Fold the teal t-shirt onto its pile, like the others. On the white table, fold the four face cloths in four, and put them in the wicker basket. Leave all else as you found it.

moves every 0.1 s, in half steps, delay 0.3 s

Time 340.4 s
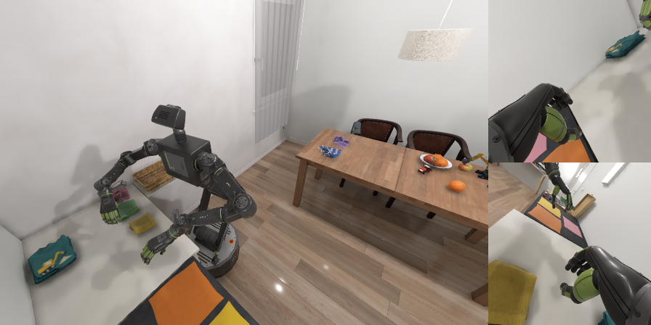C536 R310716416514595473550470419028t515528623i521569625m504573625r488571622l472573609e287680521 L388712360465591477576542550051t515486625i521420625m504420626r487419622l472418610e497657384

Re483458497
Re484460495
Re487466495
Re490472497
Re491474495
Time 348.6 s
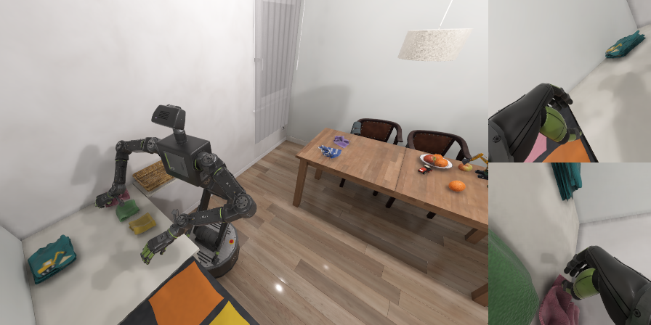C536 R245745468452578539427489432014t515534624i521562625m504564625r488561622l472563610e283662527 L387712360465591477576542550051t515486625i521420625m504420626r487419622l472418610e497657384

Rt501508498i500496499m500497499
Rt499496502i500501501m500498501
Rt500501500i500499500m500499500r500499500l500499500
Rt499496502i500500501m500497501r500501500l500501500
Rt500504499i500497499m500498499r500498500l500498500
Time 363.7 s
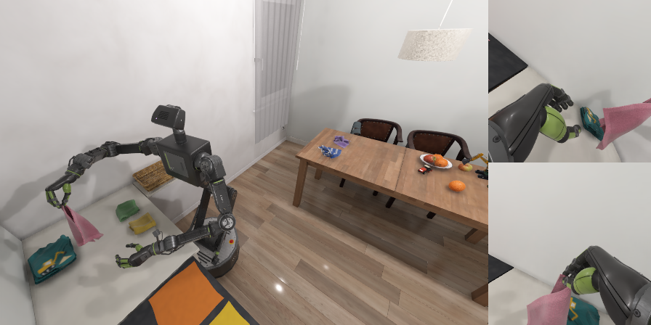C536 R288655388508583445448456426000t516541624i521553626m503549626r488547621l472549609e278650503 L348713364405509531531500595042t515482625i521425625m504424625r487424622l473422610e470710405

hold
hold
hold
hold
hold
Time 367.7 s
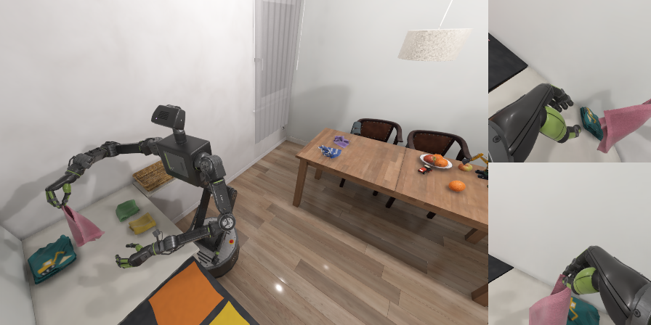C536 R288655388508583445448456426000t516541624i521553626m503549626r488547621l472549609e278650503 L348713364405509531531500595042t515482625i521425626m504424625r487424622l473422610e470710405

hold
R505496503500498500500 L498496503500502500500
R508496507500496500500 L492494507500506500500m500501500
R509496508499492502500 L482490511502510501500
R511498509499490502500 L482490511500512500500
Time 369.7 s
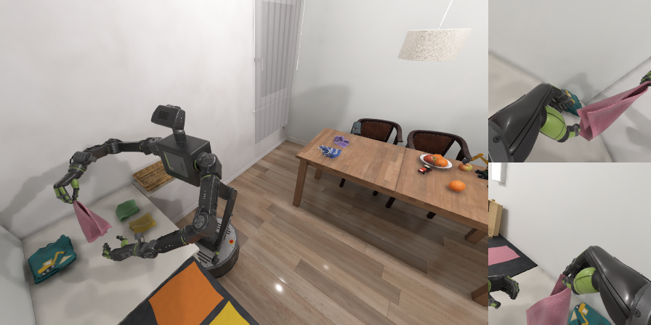C536 R297655395524583449472456415000t516541624i521553626m503549626r488547621l472549609e278650512 L331706374423508563563500578038t515480625i521427625m504426625r487426622l472424610e453674374

R509496505500494500500 L492492507498508499500
L498496503
L501498503
hold
R503498502
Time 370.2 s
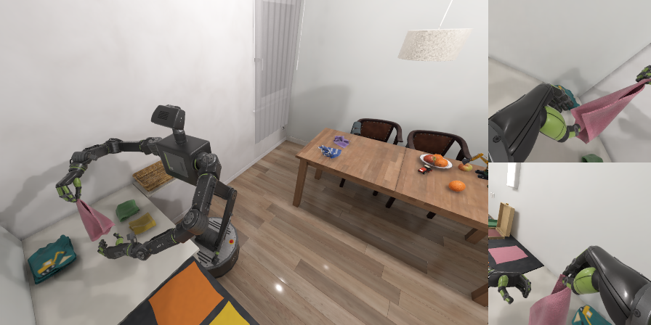C536 R299655397528583451479456413000t516541624i521553626m503549626r488547621l472549609e278650513 L327704376429509570571501571037t515480625i521427625m504427625r487426622l472424610e444668372

hold
hold
hold
hold
hold
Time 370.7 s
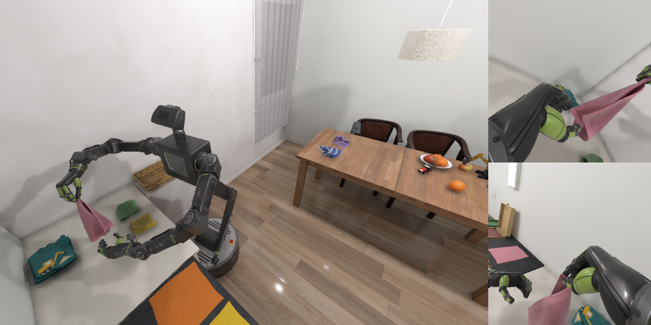C536 R299655397528583451479456413000t516541624i521553626m503549626r488547621l472549609e278650513 L327704376429509570570500571037t515480625i521427625m504427625r487426622l472424610e444668372

hold
hold
hold
hold
hold
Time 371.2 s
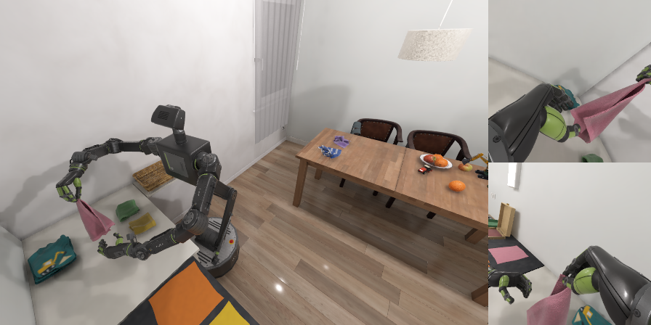C536 R299655397528583451479456413000t516541624i521553626m503549626r488547621l472549609e278650513 L327704377429509570570500571037t515480625i521427625m504427625r487426622l472424610e444668372

hold
hold
hold
hold
hold
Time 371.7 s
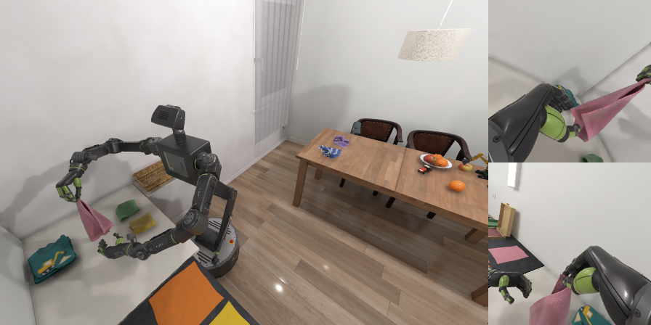C536 R299655397528583451479456413000t516541624i521553626m503549626r488547621l472549609e278650513 L327704376429509570570500571037t515480625i521427625m504427625r487426622l472424610e444668372

hold
hold
hold
hold
hold
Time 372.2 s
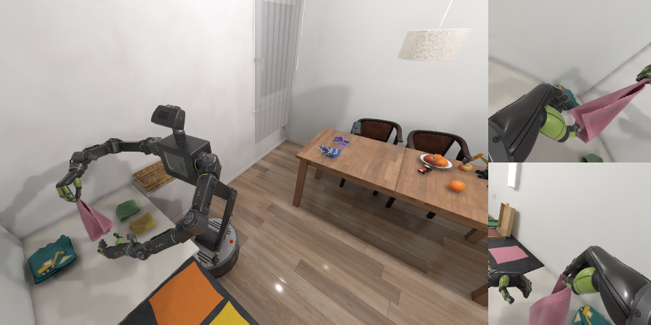C536 R299655397528583451479456413000t516541624i521553626m503549626r488547621l472549609e278650513 L327704376429509570570500571037t515480625i521427625m504427625r487426622l472424610e444668372

hold
hold
hold
hold
hold
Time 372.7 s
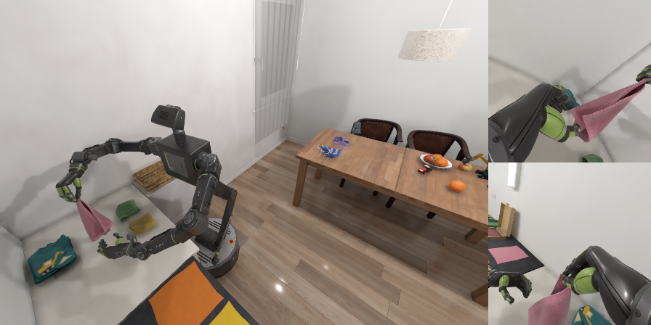C536 R299655397528583451479456413000t516541624i521553626m503549626r488547621l472549609e278650513 L327704376429509570570500571037t515480625i521427625m504427625r487426622l472424610e444668372

hold
hold
hold
hold
hold
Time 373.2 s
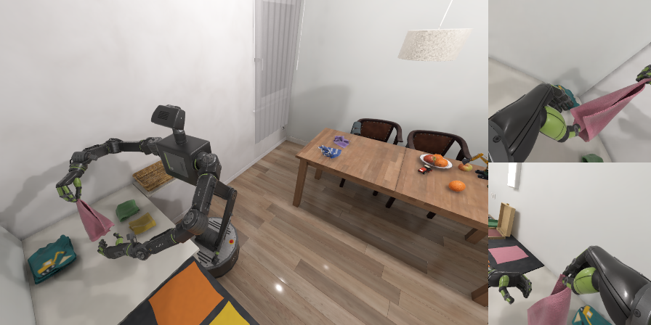C536 R299655397528583451479456413000t516541624i521553626m503549626r488547621l472549609e278650513 L327704376429509570570500571037t515480625i521427625m504427625r487426622l472424610e444668372

hold
hold
hold
hold
hold
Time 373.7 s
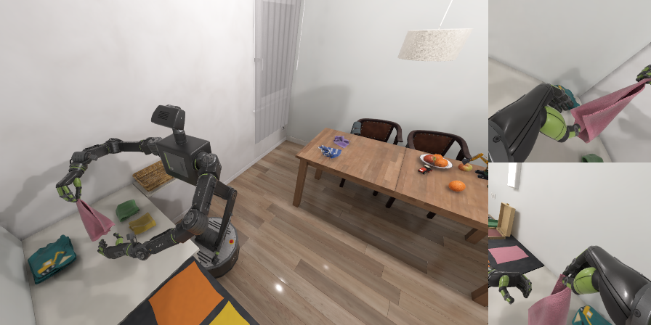C536 R299655397528583451479456413000t516541624i521553626m503549626r488547621l472549609e278650513 L327704376429509570570500571037t515480625i521427625m504427625r487426622l472424610e444668372

hold
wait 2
L496496507
L488496514
L479496520
L473496526
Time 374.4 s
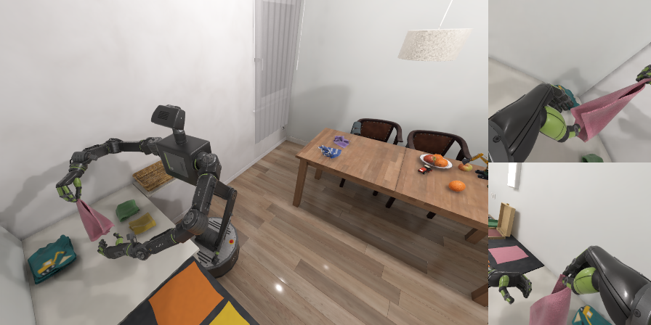C536 R299655397528583451479456413000t516541624i521553626m503549626r488547621l472549609e278650513 L327704376429509570570500571037t515480625i521427625m504427625r487426622l472424610e444668372

L470496529e471506506
L470498529e473504507
L471496527e476512509
L472496528
L478496522
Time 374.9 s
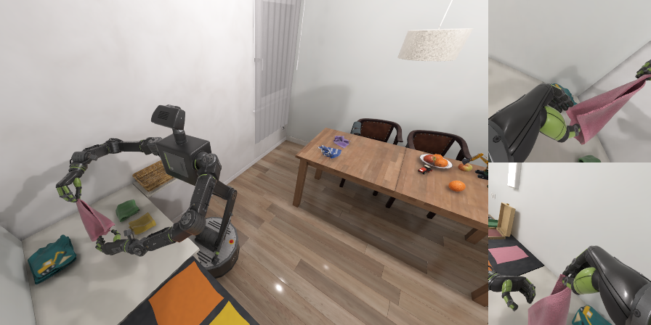C536 R299655397528583451479456413000t516541624i521553626m503549626r488547621l472549609e278650513 L320704382429509570571500571037t515480625i521427625m504427625r487426622l472424610e439670373

L484496516
hold
L500498504
hold
hold
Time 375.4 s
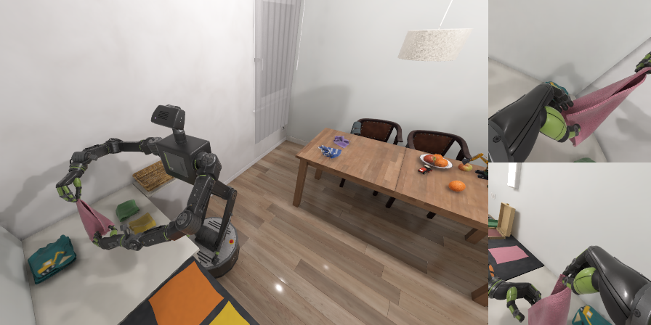C536 R299655397528583451479456413000t516541624i521553626m503549626r488547621l472549609e278650513 L313703388430509570571500571037t515480625i521427625m504427625r487426622l472424610e434673376

hold
hold
L504496500
hold
hold
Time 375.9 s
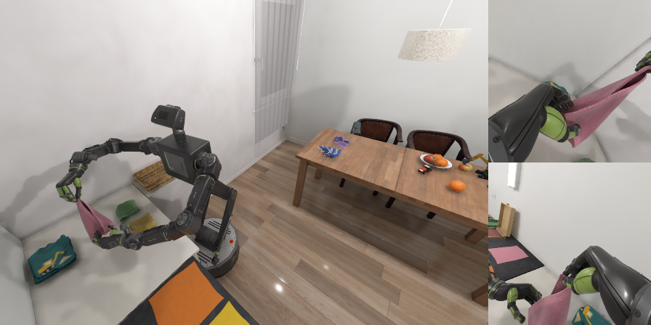C536 R299655397528583451479456413000t516541624i521553626m503549626r488547621l472549609e278650513 L313703388429509570571500571037t515480625i521427625m504427625r487426622l472424610e434673376

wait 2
L502500504t500497500i500502500m500501500r500504500l500504500
L501502503t500491498i500505499m500502499r500507500l500507500
L501500503t500495500i500505500m500505500r500506500l500504500
Lt500496500i500504500m500505500l500503500
hold
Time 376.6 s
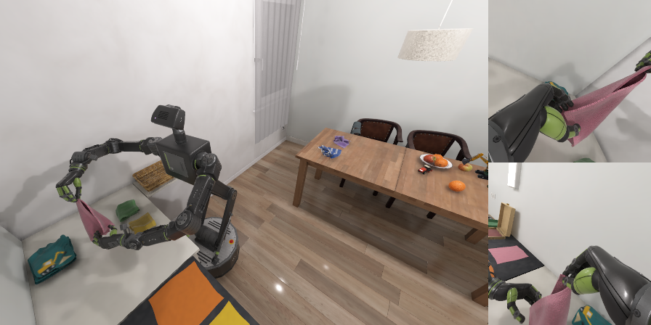C536 R299655397528583451479456413000t516541624i521553626m503549626r488547621l472549609e278650513 L313704389429509570571500571035t515479625i521428625m504428625r487428622l472426610e434673376

L503498502t500494499i500503500m500501500
Lt500501500i501500500
Lt500494499i500503500m500502500r500503500l500504500
Lt500499501m500504500
Lt500495499i499503499m500501499
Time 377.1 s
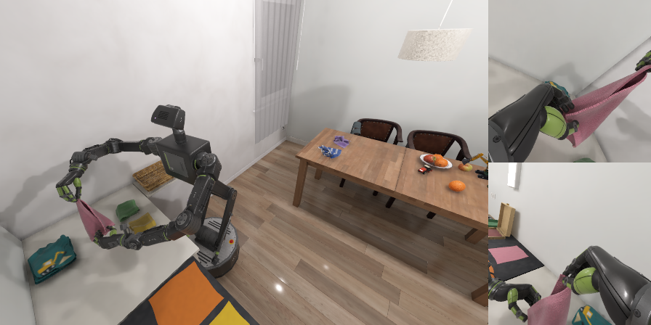C536 R299655397528583451479456413000t516541624i521553626m503549626r488547621l472549609e278650513 L312704389429509570571500571022t515471624i521434625m504433625r488433622l472430610e434673376

Lt500501501i500501500m500502500
Lt500495499i500503500r500504500l500503500
Lt500499501m500503501
Lt500498500i500501500m500501500
Lt501491498i500504499m500503499
Lt500498500i500501500m500501500r500503500l500504500
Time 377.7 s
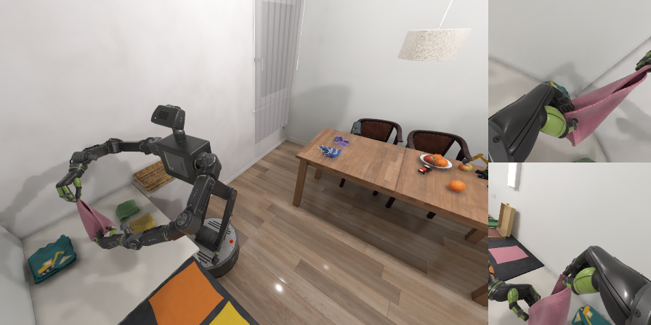C536 R299655397528583451479456413000t516541624i521553626m503549626r488547621l472549609e278650513 L313704389429509570571500571017t515468624i521437625m504436625r488436622l472434610e434673376

Lt500493498i500504499m500502499
Lt499502501i500502500m500504500
Lt500498499i500501500m500501500r500502500l501502500
Lt501491497i500504499m500502500r500502500
Lt502482493i500509497m500504498r500503500l500502500
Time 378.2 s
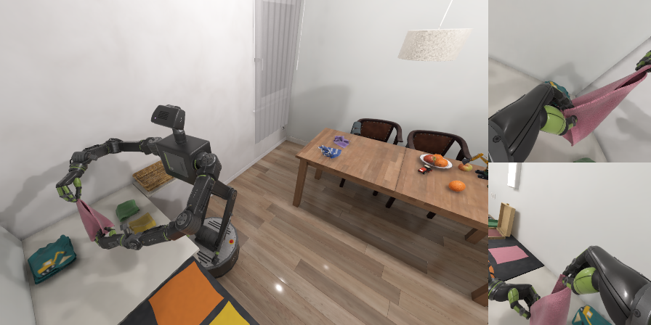C536 R299655397528583451479456413000t516541624i521553626m503549626r488547621l472549609e278650513 L313704389429509570571500571007t516462623i521440625m504438625r488441622l472439610e434673376

hold
hold
Lt501486494i499509497l500501500
hold
Lm501502500r500501500
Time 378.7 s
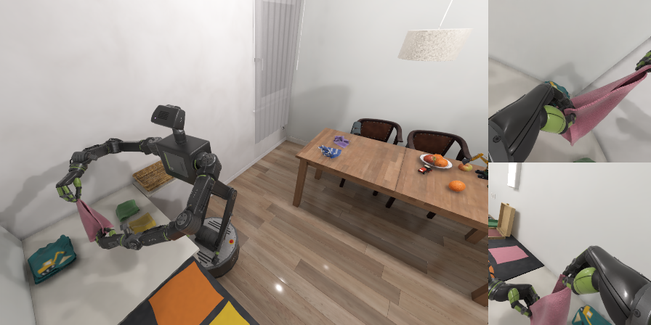C536 R299655397528583451479456413000t516541624i521553626m503549626r488547621l472549609e278650513 L313704389429509570571500571000t516457622i521442625m504443623r488445622l472442610e434673376

Li499510497l500501500
hold
Lt501485494m500502499
Li499510496m500503499r500501500l500501500
hold
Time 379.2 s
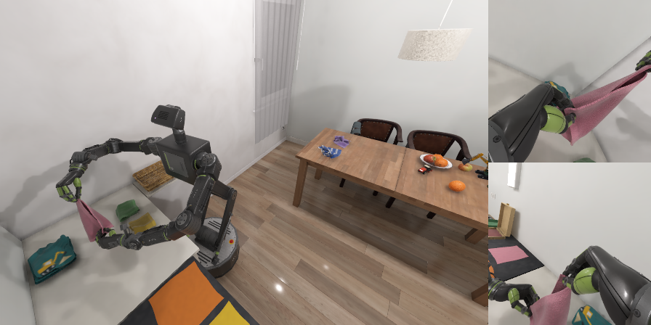C536 R299655397528583451479456413000t516541624i521553626m503549626r488547621l472549609e278650513 L313704389429509570571500571000t516456622i521442625m504444624r488446622l472443610e434673376

Li500511496
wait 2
R503496502501504498500 L507494500498500499500
R505498503505510496500 L512490495493498496500
R507500504507518492500 L517484491488498493500
R507500504508522491500 L522482490483498493500
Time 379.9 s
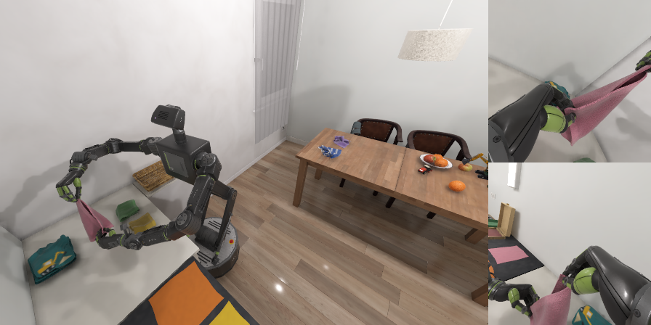C536 R299655397528583451479456413000t516541624i521553626m503549626r488547621l472549609e278650513 L313704389429509570571500571000t516456622i522442625m504444624r488447622l472445610e434673376

R507500504506524490500 L522482490483498493500
R507502504506524490500 L522482490484496491500
R504502505509524489500 L521482491483498490500
R504502505509524489500e498490487 L521484491482498492500
R504502505508526491500 L519482490483498493500
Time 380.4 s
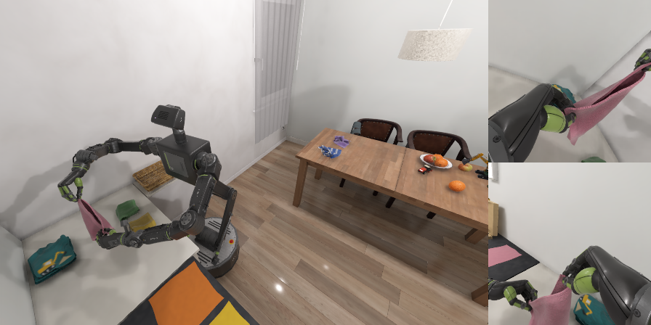C536 R299655398526583451462462415000t516541624i521553626m503549626r488547621l472549609e278649513 L316701386429521567569504572000t516456622i522442625m504444624r488447622l472445610e440671374

R507504504508526491500 L520484493483498493500
R507506504507524488500 L519482495483498493500
R507506504507524488500 L519484495483496490500
R504504505508524491500 L517484494483496490500
R504504505508524491500 L517484494483498493500
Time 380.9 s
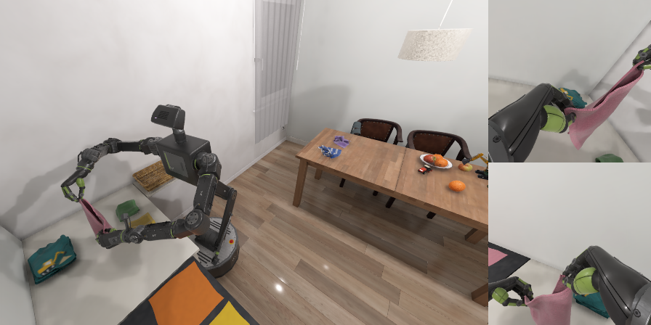C536 R300657399523584452440473425000t516541624i521553626m503549626r488547621l472549609e278648509 L321698383430537561568510572000t516456622i522442625m504444624r488447622l472445610e446668372

R506506506509524489500 L517484494483498493500
R507506504509524489500 L516484496483498493500
R507506504508524491500 L516484496483498490500
R505506503508524491500 L516484496483498490500
R504506505509524489500 L516484496483498493500
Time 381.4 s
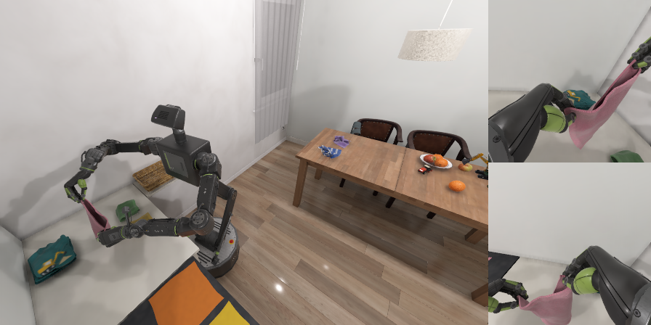C536 R300659400521585452423485439000t516541624i521553626m503549626r488547621l472549609e278648504 L326695381432551552567516572000t516456622i522442625m504444624r488447622l472445610e451668372

R504508505509524489500 L515486495483496493500
R506508506506526490500 L515486495483496490500
R507508504506526490500 L515486497483498490500
R505508503508524491500 L515486497484498491500
R504508505509524489500e503492471 L515486497483498493500
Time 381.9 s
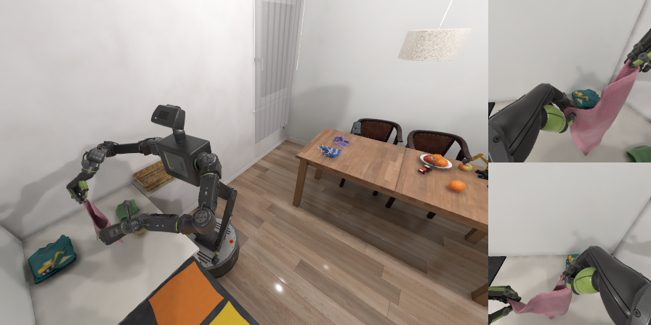C536 R301661401519587454410497457000t516541624i521553626m503549626r488547621l472549609e278647496 L329692379435564541567521571000t517456622i522442625m504444624r488447622l472445610e454664371

R504508505509524489500e503492474 L514486496482498492500
R504508505508524491500e504494472 L514486496483498490500e499488497
R505510503509524489500 L514486496484496491500e498480496
R504510505509524489500 L513486498484496491500
R504506505506524490500e506490478 L513484498482498492500
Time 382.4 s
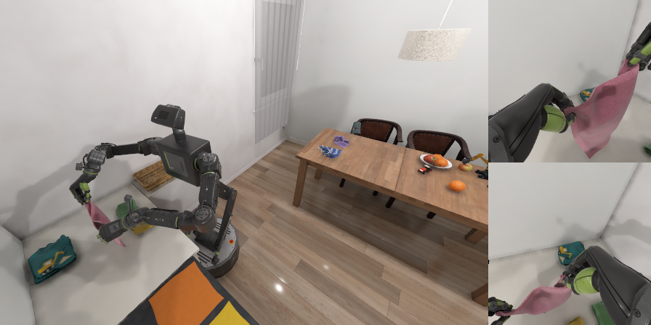C536 R301664402517588456403509479000t516541624i521553626m503549626r488547621l472549609e279646489 L333689377440575528567527569000t517456622i522442625m504444624r488447622l472445610e455659370

R504510505506526490500e504480486 L514488499482498492500
R504510505506524490500e506474485 L514486496483498493500
R504510505509524489500e505476487 L513488498484498491500
R504508505509524489500e507480481 L513484498483496490500
R504508505509524489500e505476487 L512484500483496490500
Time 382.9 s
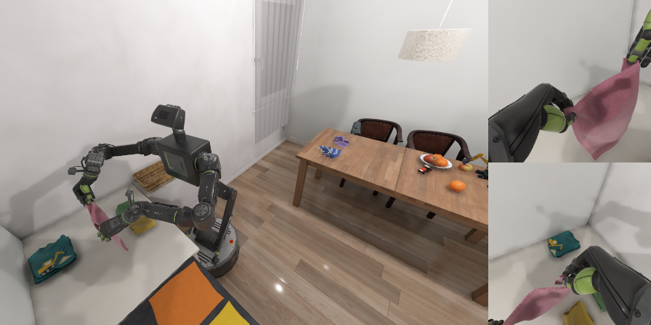C536 R302667403516589458402519503000t516541624i521553626m503549626r488547621l472549609e280643483 L336686375446583514567532566000t517456622i522442625m504444624r488447622l472445610e455654369

R504512505507524488500e506474490 L510486499483498493500
R504512505506524490500e507478488 L510490499484498491500
R504508505506524490500e508478486 L510480499482498492500
R504512505509524489500e507480488 L512486500483498490500
R504512505509524489500e508480486 L509486501484498491500
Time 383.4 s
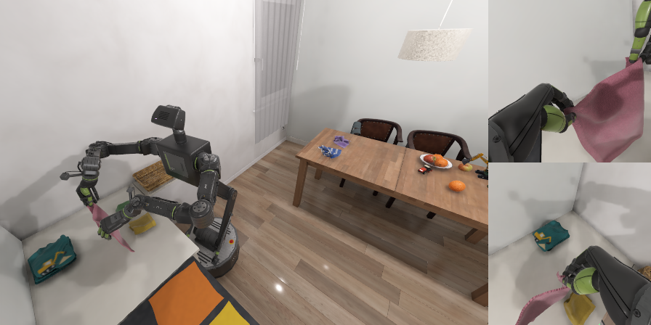C536 R302671404517591461408528526000t516541624i521553626m503549626r488547621l472549609e281637480 L340683373454589500569536563000t517456622i522442625m504444624r488447622l472445610e454650369

R504510505508524491500e507480488 L509484501484496491500
R502512504506524490500e507484488 L509486501483496490500
R502510504506524490500e508482491 L509484501482498492500
R504508505505520491500e507484492 L506486501485498494500
R504504505504514493500e506488494 L505490503491498495500
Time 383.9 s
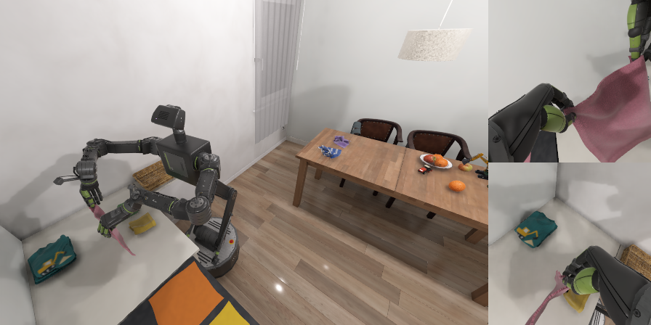C536 R303675405517592463419534548000t516541624i521553626m503549626r488547621l472549609e283631477 L342679372461591485570540559000t517456622i522442625m504444624r488447622l472445610e452644369

R502502504502508497500 L503494502
R502500501 L503498502498500499500
hold
hold
hold
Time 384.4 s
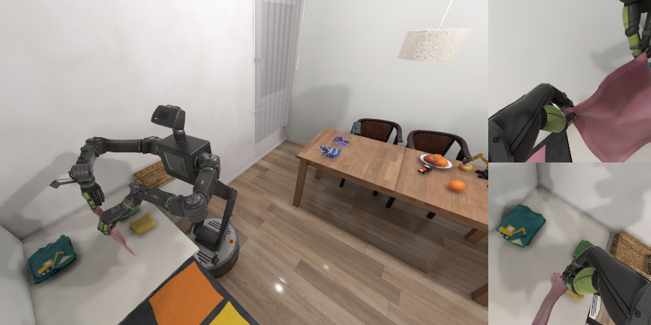C536 R303677405517592464431537562000t516541624i521553626m503549626r488547621l472549609e285628476 L343677372467591474572542556000t517456622i522442625m504444624r488447622l472445610e450641369

hold
hold
hold
hold
hold
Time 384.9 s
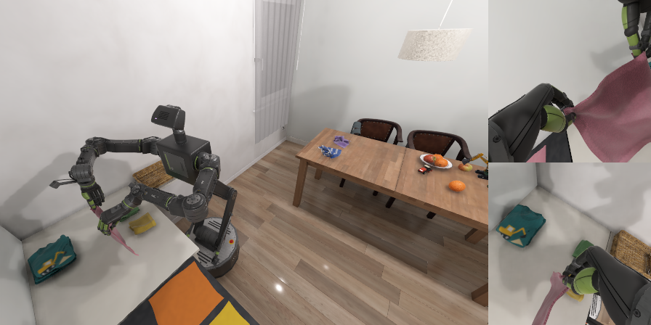C536 R303677405517592464430537562000t516541624i521553626m503549626r488547621l472549609e285628476 L344677372467591474572542556000t517456622i522442625m504444624r488447622l472445610e450641369

hold
hold
hold
hold
hold
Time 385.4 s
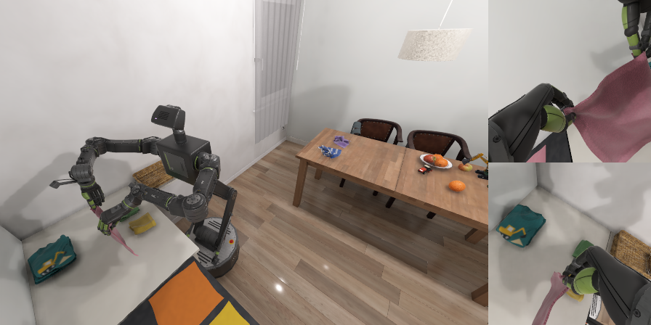C536 R303677405517592464430537562000t516541624i521553626m503549626r488547621l472549609e285628476 L344677372467591474572542556000t517456622i522442625m504444624r488447622l472445610e450641369

hold
hold
hold
hold
hold
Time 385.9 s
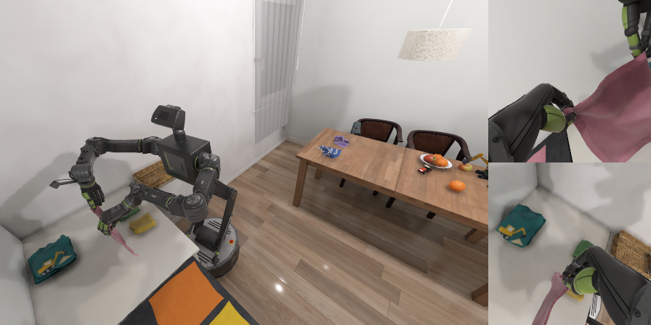C536 R303677405517592464430537562000t516541624i521553626m503549626r488547621l472549609e285628476 L344677372467591474572542556000t517456622i522442625m504444624r488447622l472445610e450641369

R502508501 L504506498
R504520500 L506518497
R505532499 L510532494
R505540499 L513540494
R502544497 L510542490e510524499
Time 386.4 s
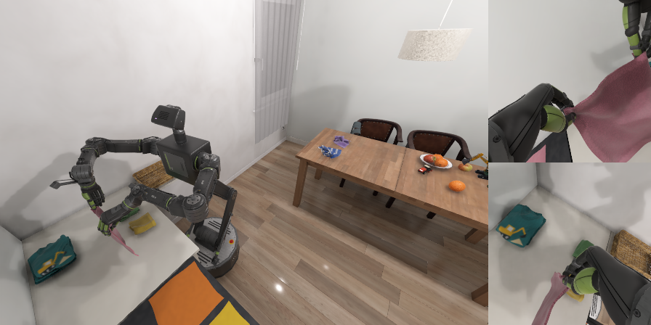C536 R303679405517592464430537562000t516541624i521553626m503549626r488547621l472549609e285628476 L344678371467591474572542556000t517456622i522442625m504444624r488447622l472445610e450641369

R496540491e499512495 L504540489e504520500
R488534481e504512486 L492536482
R480528475 L483532474
R478528474 L478530471
R477526473 L477524473
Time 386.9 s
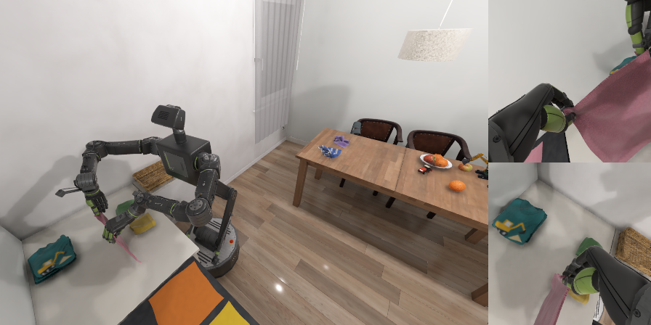C536 R303689403517592464431537562000t516541624i521553626m503549626r488547621l472549609e284633475 L345689369467591474572542556000t517456622i522442625m504444624r488447622l472445610e452647369

R477528473 L478526474
R478528474 L478528474e483512502
R479528476 L480530475e480512502
R479530476 L480530475
R479530476 L480532475
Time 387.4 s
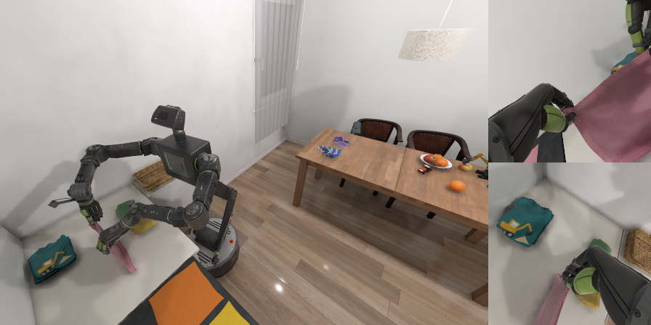C536 R296698395518592465431537562000t516541624i521553626m503549626r488547621l472549609e286637470 L339697361467591474572542556000t517456622i522442625m504444624r488447622l472445610e448653369

R480530475 L480530475
R480530475 L480530475
R479530476 L480530475
R479530476 L480530475
R481532477 L482532476
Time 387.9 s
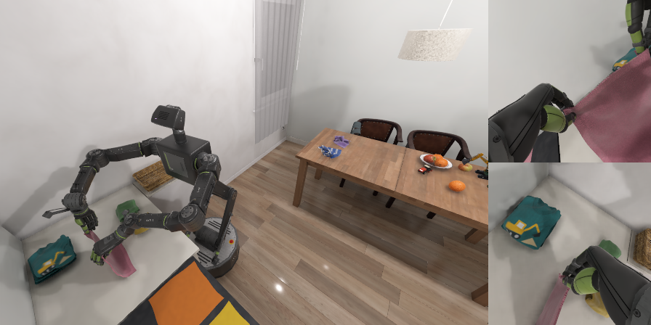C536 R290707388518592465431537562000t516541624i521553626m503549626r488547621l472549609e288641464 L332706353467591474572542556000t517456622i522442625m504444624r488447622l472445610e443657370

R482530476 L482532476e470512508
R481532477 L482532476e469514510
R481532477 L480530475
R481532477 L482532476
R485524482 L485526482
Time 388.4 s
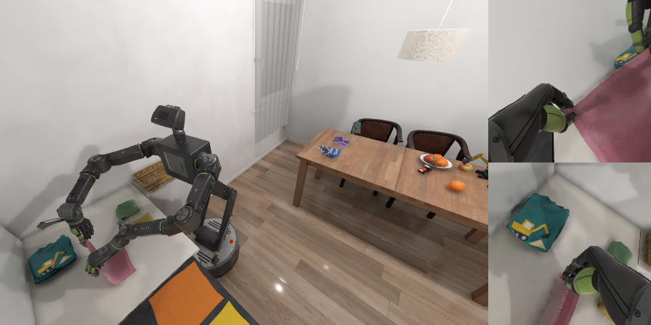C536 R284716381518592465431537562000t516541624i521553626m503549626r488547621l472549609e291647458 L327715346467591474572542556000t517456622i522442625m504444624r488447622l472445610e436662372

R490516490 L491516488
R496506495 L497506494
hold
hold
hold
